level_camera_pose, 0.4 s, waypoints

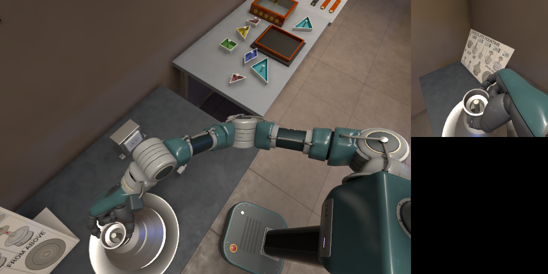R -175 534 10, 1 78 -63, -100 0 -2, 34, tips 15 13 124, 15 79 125, 6 45 63, -10 43 56, -22 42 51. Base. Camera 898, 7 88 46, 100 -8 0
R456633253501578437400500498034t500500500i500500500m500500500r500500500l500500500 B500500500

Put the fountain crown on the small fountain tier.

R456634253501577437400501499032t500499500
